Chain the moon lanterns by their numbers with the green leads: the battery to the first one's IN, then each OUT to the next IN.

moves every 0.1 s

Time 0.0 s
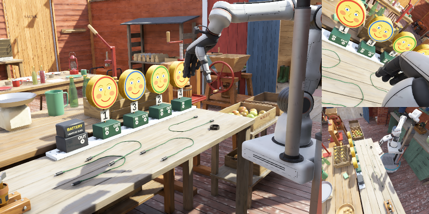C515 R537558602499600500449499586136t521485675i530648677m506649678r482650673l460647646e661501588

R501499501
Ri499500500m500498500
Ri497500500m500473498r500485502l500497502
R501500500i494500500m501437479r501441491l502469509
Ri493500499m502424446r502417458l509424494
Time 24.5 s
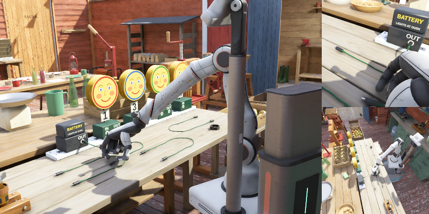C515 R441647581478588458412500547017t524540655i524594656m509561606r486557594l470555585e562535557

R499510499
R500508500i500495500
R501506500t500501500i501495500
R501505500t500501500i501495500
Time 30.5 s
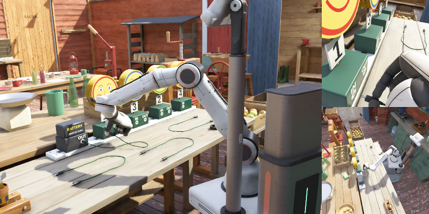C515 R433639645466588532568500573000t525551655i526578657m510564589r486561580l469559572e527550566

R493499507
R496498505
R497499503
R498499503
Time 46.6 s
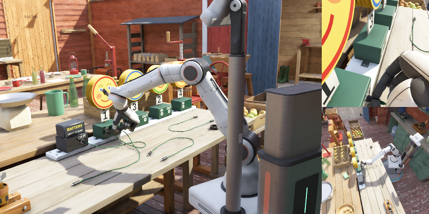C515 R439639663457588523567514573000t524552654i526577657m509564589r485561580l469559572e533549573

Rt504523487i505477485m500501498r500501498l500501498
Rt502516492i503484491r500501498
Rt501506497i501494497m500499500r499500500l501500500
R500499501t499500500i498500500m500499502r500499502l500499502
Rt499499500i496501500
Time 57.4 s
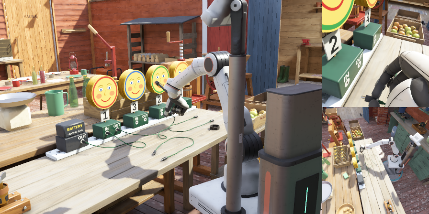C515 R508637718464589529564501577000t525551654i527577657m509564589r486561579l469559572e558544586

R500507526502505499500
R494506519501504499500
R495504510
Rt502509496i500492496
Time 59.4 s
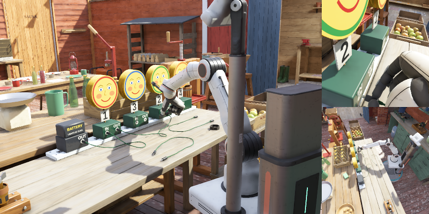C515 R503639730465589530565500576000t526551654i526578657m509564589r486561579l469559572e553551596

R497499502
R498498502
R499499501
hold
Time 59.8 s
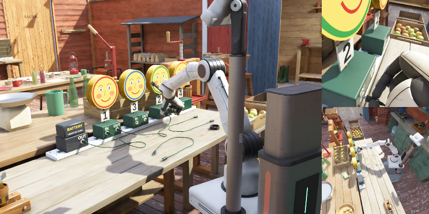C515 R502639731465589530565500576000t525550654i526577657m509564589r486561579l469559572e552552597

Rt501506498i501495497
Ri501494497
Rt501510496i501491495m500500501r500500501l501500501
R500498500t502518491i503484490m500500502r500500502l501499502
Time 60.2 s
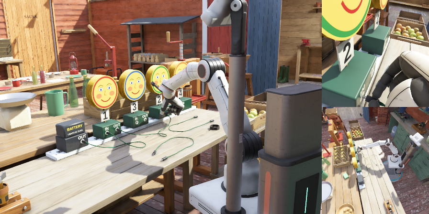C515 R502639731465589530565500576000t525551655i526577657m509564590r486561580l469559573e552552597

R500497500t504524488i505478486
R499497501500501500500t504527485i506475483m500500501r499500500l501500500
R498497502500502500500t504529483i506473481m500500499l500501499
R497498503500503500500r500501498
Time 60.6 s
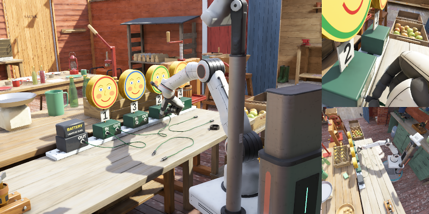C515 R502639731465589531566500575000t525551655i526577657m509564590r485560580l469559573e552552597

R496497503501503500500
R495497504m500500499
R495497504
R495497505
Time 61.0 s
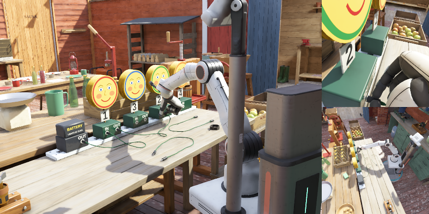C515 R501639732466589532568500573000t522552654i526577657m509564589r486561580l469560573e550553598

R495497505
R494497505
R493497505
hold
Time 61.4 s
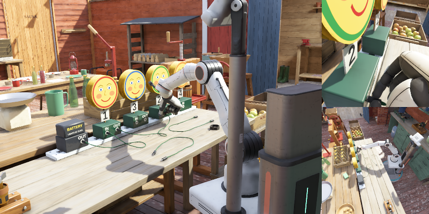C515 R500639733466589532568500573000t522552654i526577657m509563589r486561580l469560573e550554599

R495497503500500501500
hold
hold
R498497502
R500498501
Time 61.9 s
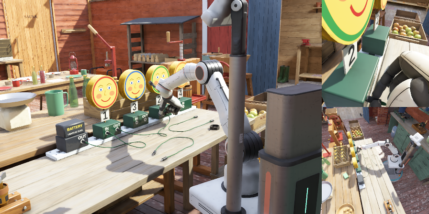C515 R500639733466588532568500573000t522552654i526577657m509563589r486561580l469560573e550554599

R502498500
R502498499
hold
hold
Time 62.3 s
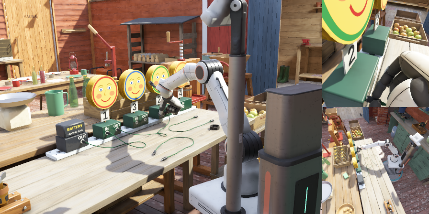C515 R500639733466588532568500573000t522552654i526577657m509563589r486561580l469560573e550553599

R500498500
R498497501
R496497502
R495497504
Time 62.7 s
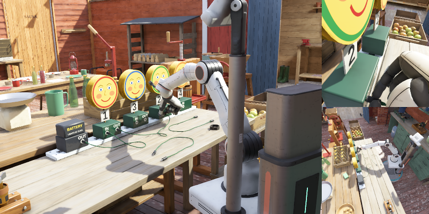C515 R500639733466589532568500573000t522552654i526577657m509563589r486561580l469560573e550554599

R494497505
R493497505
hold
hold
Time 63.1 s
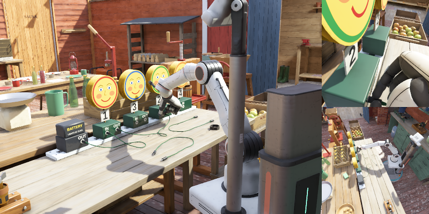C515 R499639733466588532568500573000t521552654i526577657m509563589r486561580l469560573e549554599

hold
hold
R497498502
R500499501
R502499500
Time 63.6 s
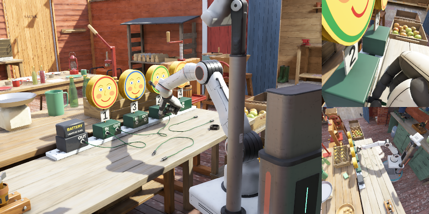C515 R499639733466588532568500573000t521552654i526577657m509563589r486561580l469560573e550554599

R502499499
R502500499
hold
hold
R501499500t503515493i503485491
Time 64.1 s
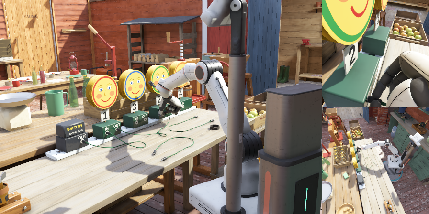C515 R499639733466588532568500573000t521552654i526577657m509563589r486561580l469560573e550554599

R500499501t499500500i500499500
Rt500499500i500501500
R501500500t500498500i500502500
Rt501498500i500503500
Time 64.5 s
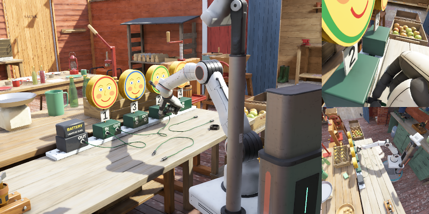C515 R500638733466588532568500573000t521550654i526578657m509563589r486561580l469560573e550554599

R502500498t500497500i499503500
R506496495t502492500i499510500m500499506r500497504l501498503
R510492492500501500500t502485502i498514499m500498510r500496505l500498504
R515488490500504500500t502489500i499513499m500498511r500497509l501497508
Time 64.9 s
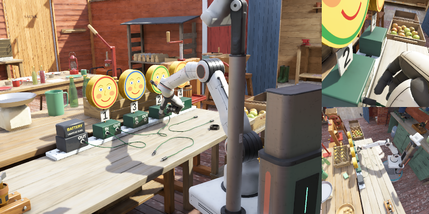C515 R503637731466588532569500572017t523537656i524591657m509562597r486558584l469557576e551552597

R519487489500508500500t501496500m500500509r500499507l501499505
R522487489500512499500t501502499r500500506
R523488490500514499500m500501503r500500503l501500502
R525489493500516500500m500500502r500500503l500500502
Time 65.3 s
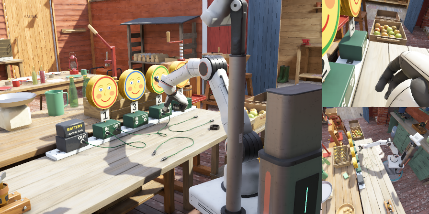C515 R512632728472588538581500559020t524537655i524596656m509562604r486557591l470556581e553549593

R527489495500517500500r500500503l500500502
R527492496499518499500l500500502
R526494496499519499500
R525496497500519499500l501499501
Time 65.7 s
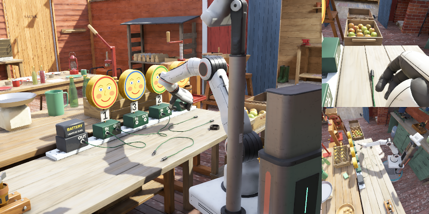C515 R524629727483588544594500535020t524538654i524596656m509562605r486557594l469556584e553549594

R525496498500519499500l501499501
R524497498500518499500
R524498498500518500500
R524499497500518500500
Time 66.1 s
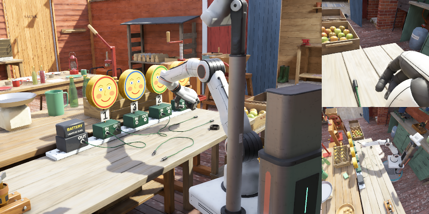C515 R534628727494588547599501513020t524538654i524596656m509562605r486557594l470555584e552552598

R524500498499519499500
R523501498499519499500
R524503498500518499500
R524504498500518500500
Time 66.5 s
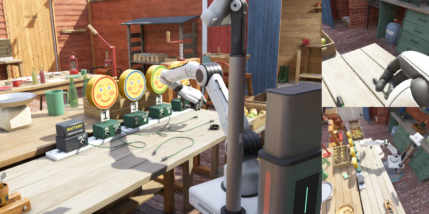C515 R546628726508588546598500482020t524538654i524596656m509562605r486557594l470555584e551558605

R524504498500518500500
R524506499500518499500
R525507499500519499500
R524510498500518499500
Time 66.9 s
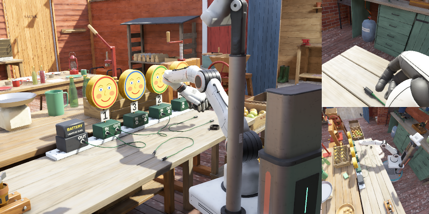C515 R557631726520588542590500456020t524538654i524596656m509562605r486557594l470555584e551566613

R524512498500517500500
R522515498500517500500
R521517499500516500500
R516519499500513499500
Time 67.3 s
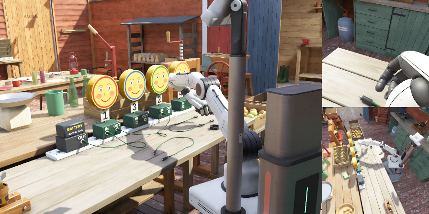C515 R567638725530588536577501436020t524538654i524596656m509562605r486557594l470555584e552577621

R512519499500510499500
R507518499500507500500
R504516499500505500500
R502509499
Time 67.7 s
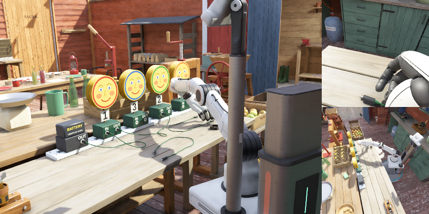C515 R570645725533588533570500429020t524538654i524596656m509562605r486557594l470555584e553585626

hold
hold
hold
hold
R507501500
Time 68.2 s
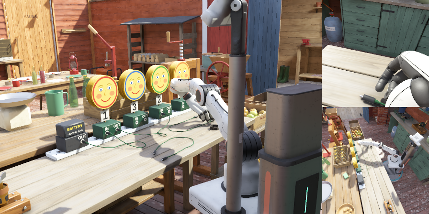C515 R570646725534588533570500429020t524538654i524596656m509562605r486557594l470555584e553586626

R513503501500501500500
R511506501
R504508500
R500506499
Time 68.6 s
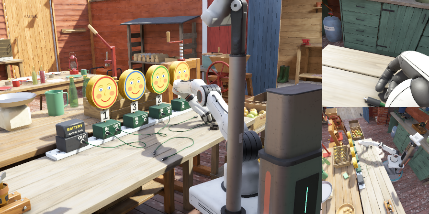C515 R574649726534588532569500428020t524538654i524596656m509562605r486557594l470555584e554587627

hold
hold
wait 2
R500503499t500502500i500497500
R500507499t500505500i500495500
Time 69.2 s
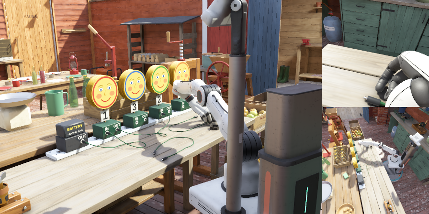C515 R573650726534588533569500428019t524538655i524595656m509562605r486557594l470555584e554587627

Ri500495500
R500502498i500495500
Ri501495500
Rt500502500i501495500
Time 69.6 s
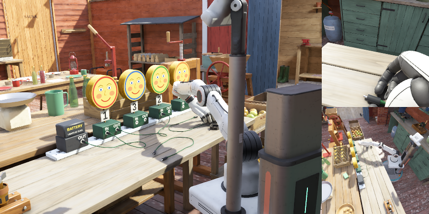C515 R573651726534588533569500428011t525542654i525589656m509562605r486557594l470555584e554587627

Rt499503500i500496500
Rt499503500i500496500
Rt499504500i500496500
Rt499504500i500496500
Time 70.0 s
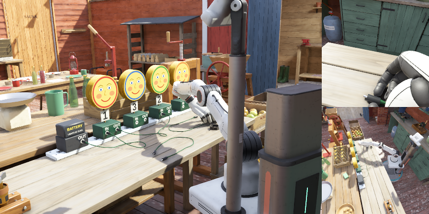C515 R573651726534588533569500428006t525545654i525584656m509562605r486557594l470555584e554587627

Ri500496500
Rt499504501i500496501
Ri500495501
R501502499t499504500i500495500
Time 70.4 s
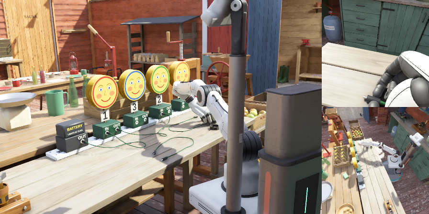C515 R573651726534588533569500428000t525549655i526579657m509562605r486557594l470555584e554587627

Rt499501499i500498499
Rt500504498i501496497m500500498r500500497l500501498
R501501499t501508496i502493495m500499495r500500496l501500496
R500494499t501509496i502492495r500500496l501501496
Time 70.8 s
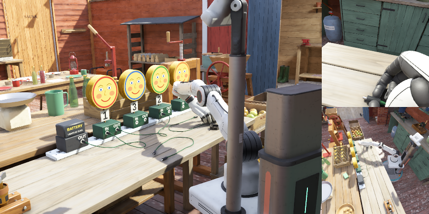C515 R573651726534588533569500428000t525550654i526578656m509561603r486557592l470556582e554587627

R500486499t500509497i501491496m500500495r500500496l501501496
R498478499500496500500t500506499i500494498m500500495r500500496l501501496
R496476500500492500500t500503499i500497499r500500496l500501497
R492475500501489501500m500500496r500501496l500501497
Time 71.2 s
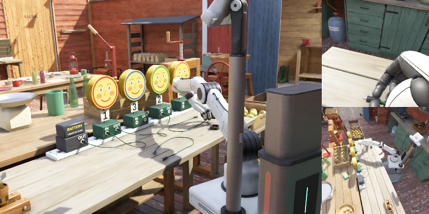C515 R573645726532588534572500431000t524550654i526577657m509561597r486557587l471557578e554582625

R489476501501487501500m500500496r499501496l500501497
R486478501501484501500t501505498i501495497m500500496r499501496l500501497
R484482502501483502500t501506498i501494497m500501497r499501497l500501497
R482484502501482502500t501505498i501495498m500501497r500502497
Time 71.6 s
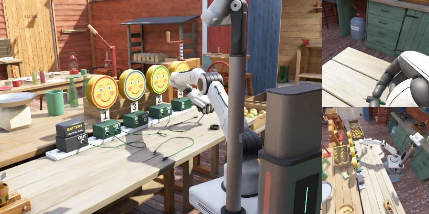C515 R566635728522588542587502450000t524550654i526577656m510561592r486558582l469559573e554569616

R482488502501482502500t501506498m500502498l500501499
R482490503501482502500t501507497i501494496m500502498r500502499
R483492503501482502500t501508497i501493496r499502499
R482493503501481502500t502509496i502492495
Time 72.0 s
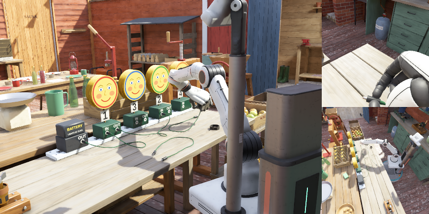C515 R557631729508588546597504475000t524550654i526577656m510564589r486560580l469560572e555559608

R482495502501482502500
R482497502500482502500t502510496i502491496
R482498503500482502500t501510496
R483498503500482502500
